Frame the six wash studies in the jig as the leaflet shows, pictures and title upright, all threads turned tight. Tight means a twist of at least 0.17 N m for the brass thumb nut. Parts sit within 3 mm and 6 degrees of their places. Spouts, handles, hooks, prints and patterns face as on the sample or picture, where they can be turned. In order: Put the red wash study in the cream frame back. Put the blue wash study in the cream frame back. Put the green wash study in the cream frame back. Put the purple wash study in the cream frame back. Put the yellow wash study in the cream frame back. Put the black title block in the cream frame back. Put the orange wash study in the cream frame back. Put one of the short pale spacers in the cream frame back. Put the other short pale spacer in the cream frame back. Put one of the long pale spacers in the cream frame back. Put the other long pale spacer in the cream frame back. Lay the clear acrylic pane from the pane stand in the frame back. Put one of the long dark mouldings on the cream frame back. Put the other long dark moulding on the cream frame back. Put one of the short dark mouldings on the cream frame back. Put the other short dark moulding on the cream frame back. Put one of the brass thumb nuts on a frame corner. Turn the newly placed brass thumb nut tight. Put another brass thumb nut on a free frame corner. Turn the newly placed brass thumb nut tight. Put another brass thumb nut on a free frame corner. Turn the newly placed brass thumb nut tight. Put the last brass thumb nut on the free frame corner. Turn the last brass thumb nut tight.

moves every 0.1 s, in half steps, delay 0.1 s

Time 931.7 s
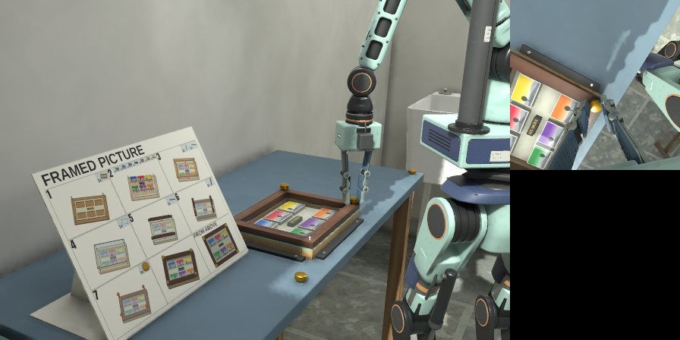C516 R565609576500600501597500525023e598458572

hold
hold
hold
R500500500500500500510
hold
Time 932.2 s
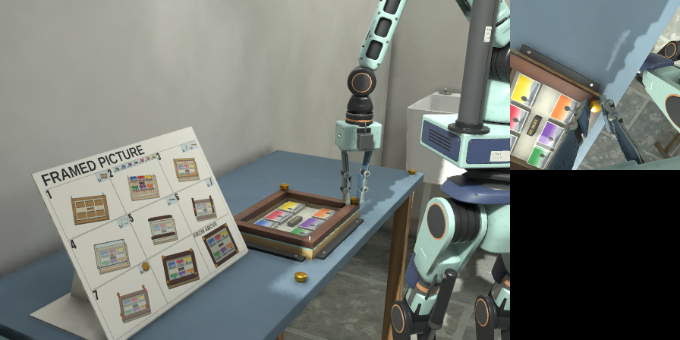C516 R565609576500600501597500525023e598458572

hold
hold
R500502500500500500480
hold
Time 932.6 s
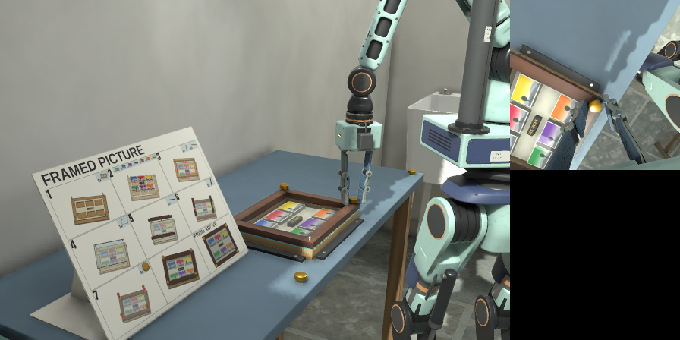C516 R565609576499600501597500525029e598458572

hold
hold
hold
hold
